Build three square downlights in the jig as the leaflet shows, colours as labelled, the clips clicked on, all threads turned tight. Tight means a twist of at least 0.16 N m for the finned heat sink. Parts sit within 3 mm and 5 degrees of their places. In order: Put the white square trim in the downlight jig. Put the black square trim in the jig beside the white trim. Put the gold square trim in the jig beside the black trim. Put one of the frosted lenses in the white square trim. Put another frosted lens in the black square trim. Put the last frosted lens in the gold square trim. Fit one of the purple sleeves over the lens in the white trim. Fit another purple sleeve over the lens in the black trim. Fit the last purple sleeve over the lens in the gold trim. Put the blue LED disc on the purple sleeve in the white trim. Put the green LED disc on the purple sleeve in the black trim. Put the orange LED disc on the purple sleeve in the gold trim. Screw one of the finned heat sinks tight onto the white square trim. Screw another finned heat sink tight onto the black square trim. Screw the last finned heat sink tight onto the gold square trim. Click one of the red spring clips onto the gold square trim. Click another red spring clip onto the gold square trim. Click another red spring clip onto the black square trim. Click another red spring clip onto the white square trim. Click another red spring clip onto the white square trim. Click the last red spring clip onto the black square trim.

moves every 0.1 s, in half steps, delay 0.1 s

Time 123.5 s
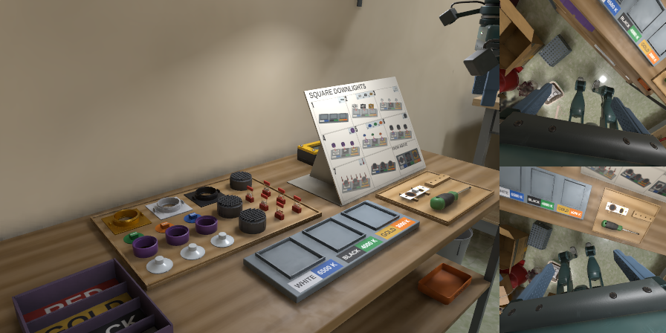C521 R611534434500600500537500593110e663491487 L587546365500600500537500593110e589502291

hold
B500501498
B501502492
B502504484
B503507476
B504509468
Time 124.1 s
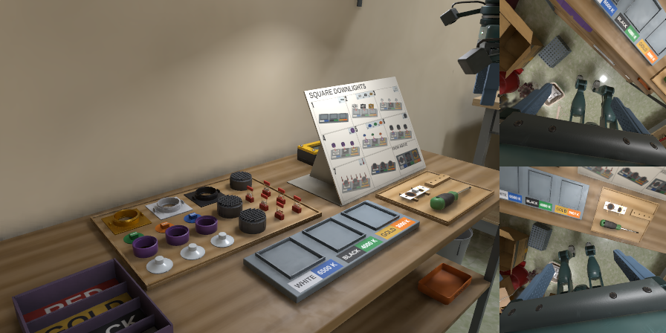C521 R612534436500600499540500591110e665491487 L586546368500600500540500591110e586502293

B506511460
B507513454
B507514448
B508516441
B509517435
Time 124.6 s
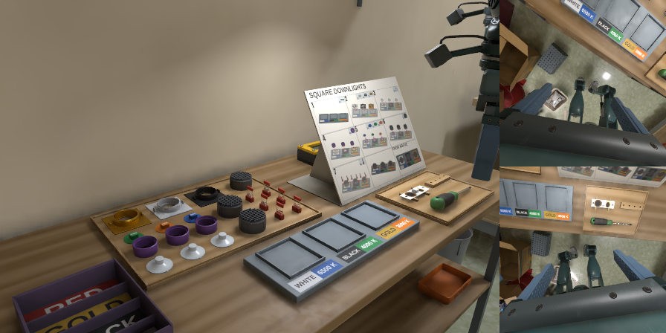C521 R620534444500600499557500582110e682491485 L581546383500600500557500582110e566502310

B510519431
B510520427
B511521424
B511521421
B512522419
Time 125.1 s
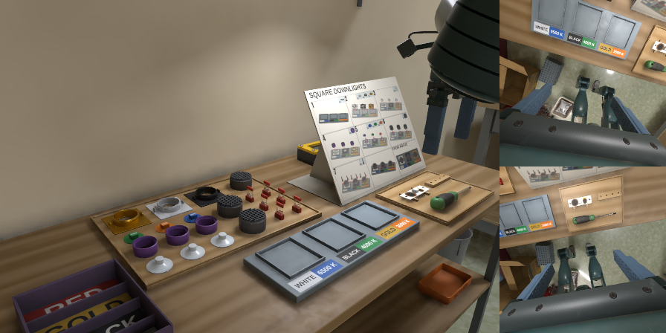C521 R633534454500600499578500563110e705491475 L579546406500600499578500563110e544502340

B512522417
B512522417
B512522418
B512522419
B511521421
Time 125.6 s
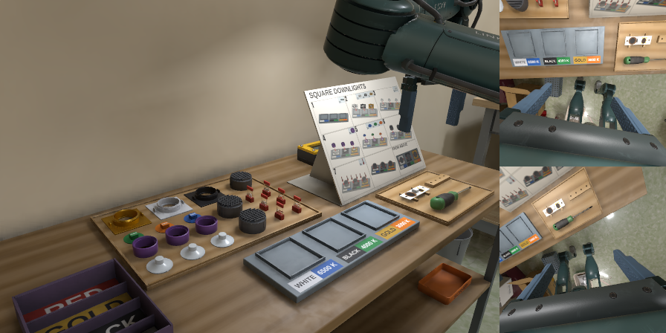C521 R651534460500600499593500536110e726491458 L585546431500600499593500536110e531502379

B511520424
B510519428
B510518432
B509517437
B508516443
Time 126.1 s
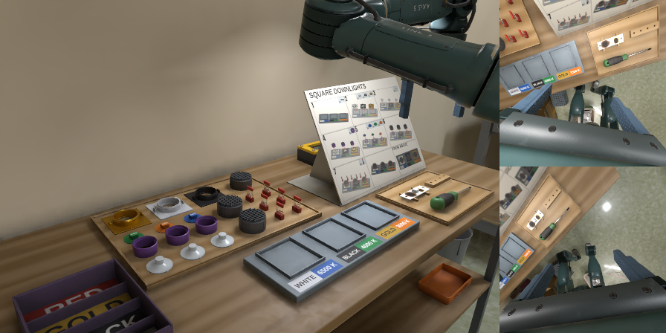C521 R667534461500600499600500509110e739491439 L596546450500600500600500509110e531502415

B507514449
B506512455
B505510462
B504509470
B503507478
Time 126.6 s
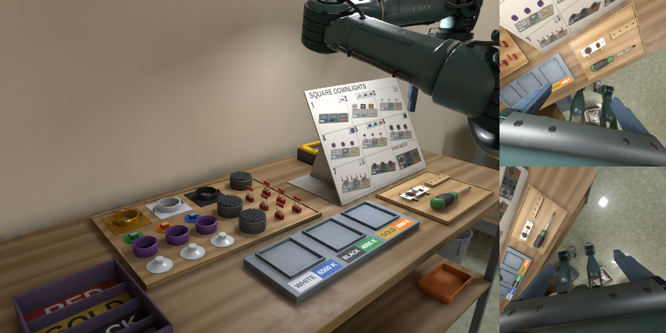C521 R677534459500600499600500493110e744491426 L604546460500600500600500493110e535502436

B501504485
hold
hold
hold
hold
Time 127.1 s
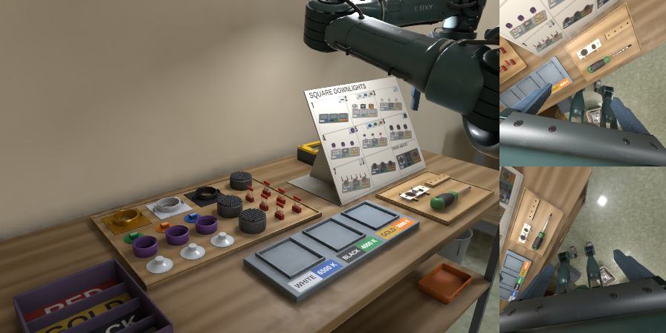C521 R679534458500600500600500491110e744491424 L606546461500600500600500491110e536502439

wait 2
E505500
E524499
E555499
E589498
E617498
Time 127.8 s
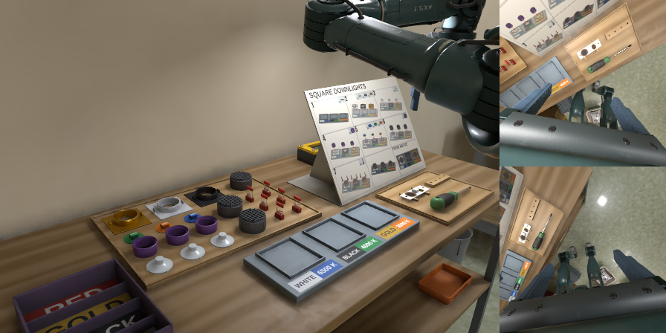C521 R679534458500600499600500491110e744491424 L606546461500600500600500491110e535502439

E633497
E634497
E620497
E592498
E556499
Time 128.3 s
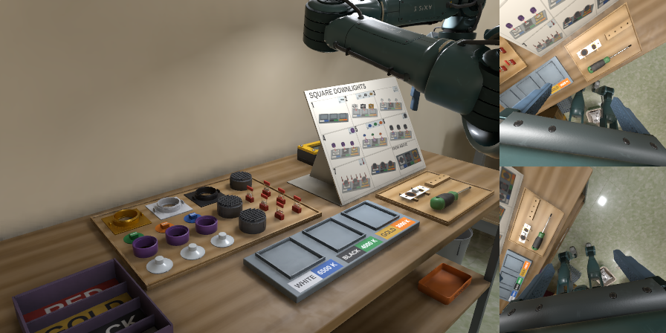C521 R678534458500600499600500491110e744491424 L606546461500600500600500491110e535502439

hold
hold
hold
hold
hold
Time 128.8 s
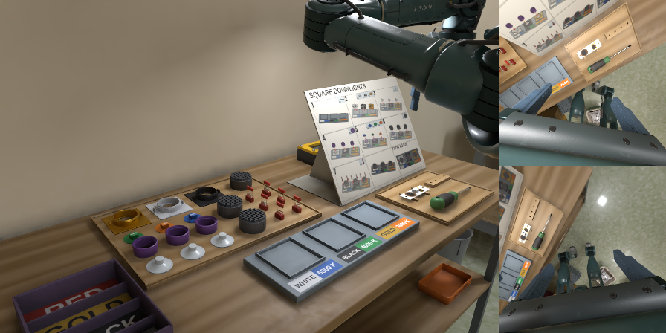C521 R679534458500600499600500491110e744491424 L606546461500600500600500491110e535502439

hold
L480506501501486502460
L456514499500474503500
L430522499500470503500
L410528500500470503500
L400530500501468504500
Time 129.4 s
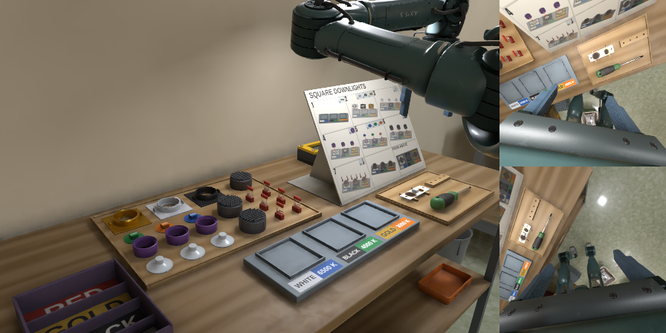C521 R679534458500600499600500491110e744491424 L595549461498600500600502509085e529504434

L398532499501468504500
L396532501501470504500
L395532499501470504500
L395532499501470504500
L396530501502470503500
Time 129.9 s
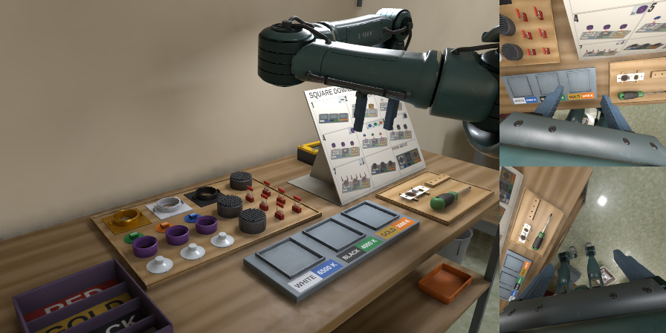C521 R678534458500600499600500491110e744491424 L563559461495600499591505540070e512515411

L396530501502468503500
L396532501501468504500
L398532499502470506500
L398532499504470505500
L396532501504470505500
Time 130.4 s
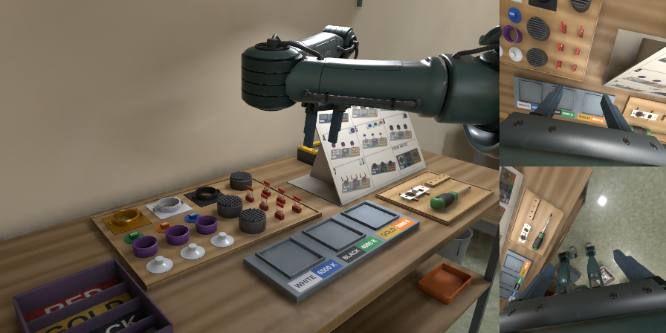C521 R679534458500600499600500491110e744491424 L535567461492600499576507565070e507520394

L396532501502470503500
L396530501502470503500
L395532499504468505500
L396532501504470505500e499508483
L396532501504470505500e499508493
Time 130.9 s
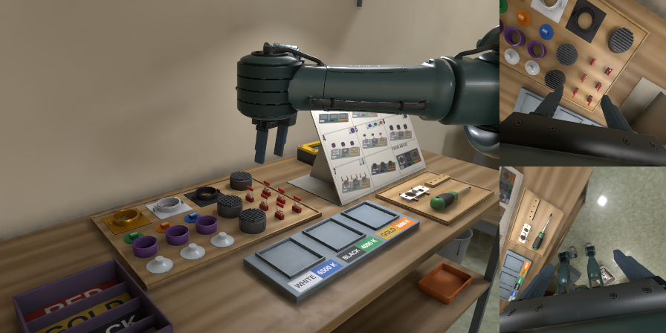C521 R679534458500600500600500491110e744491423 L507576461489599499553507584070e506521386

L396530501504470505500
L398530499504470505500
L398532499504470505500
L396532501507470505500
L397532502507470505500
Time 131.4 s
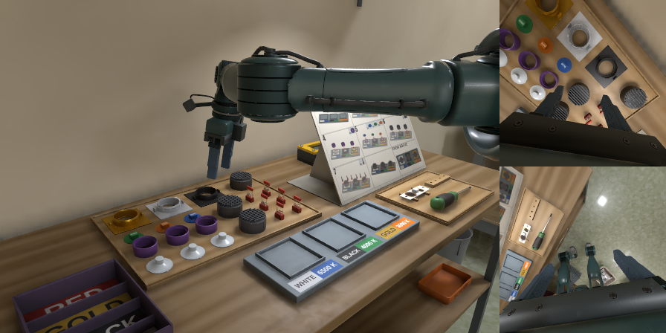C521 R678534458500600500600500491110e744491423 L478585460486599499527505596070e506522389

L399534501505470503500e508498545
L407538502505470503500e511498555
Re500496500 L418540503507470505500e514500563
L444538503504474505500
L470530504504480505500
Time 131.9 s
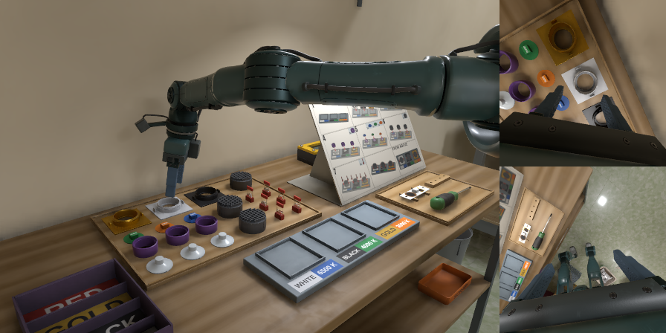C521 R678534458500600499600500491110e744490423 L455595460483599499499501600070e510522404

L488520502502490503500
hold
L501500502
hold
hold
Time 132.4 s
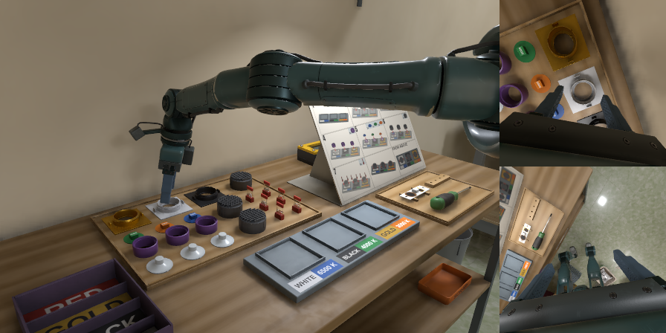C521 R679534458500600500600500491110e744490423 L454598460482598499495500600070e510523406

L501518504502498499500
L502534506500498497495
L501538504
L501532502
L500518500
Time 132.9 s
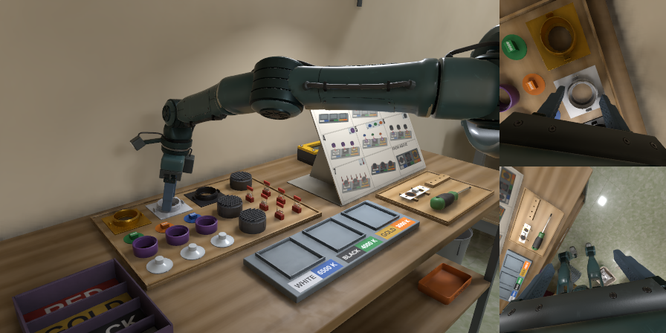C521 R678534458500600499600500491110e744490423 L454604461483599499494500600065e512526409

L500506500
hold
L500500500500500500488
L500500500
hold
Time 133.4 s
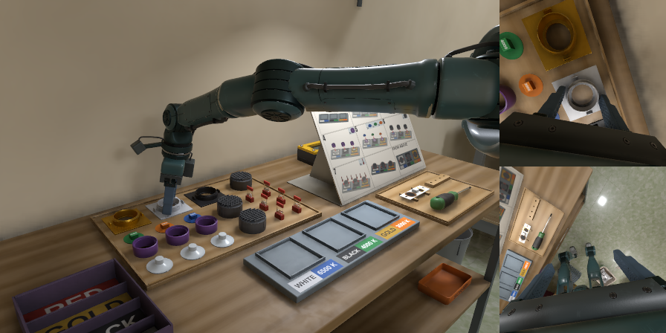C521 R678534458500600499600500491110e744490423 L454606461483598499494500600057e512527410

hold
hold
L500500500500500500495
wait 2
L500480500
L503458498
L517442486
L538438470
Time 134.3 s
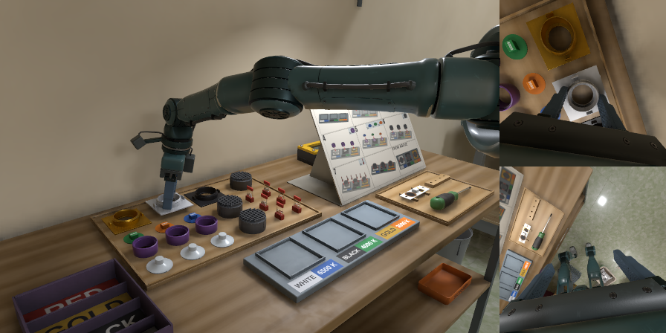C521 R678534458500600499600500491110e744490423 L455600461483598499494500600056e510523404

L558456454500498500500
L574478442
L583494437e495512394
L584500436e501514405
L584502436e507512413
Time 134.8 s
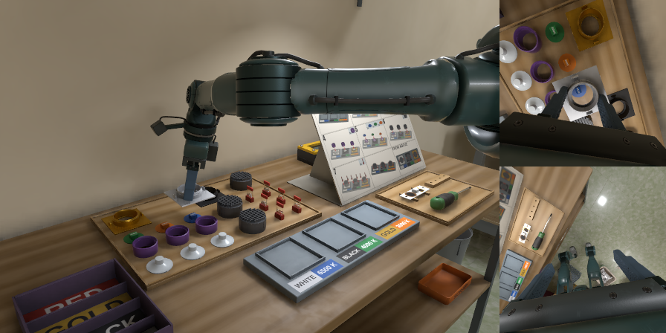C521 R678534458500600499600500491110e744491423 L472592447482598499493500600056e506523375

L583502434
L584502436
L584502436499498498500
L583502434e521500430
L583502434e523502433
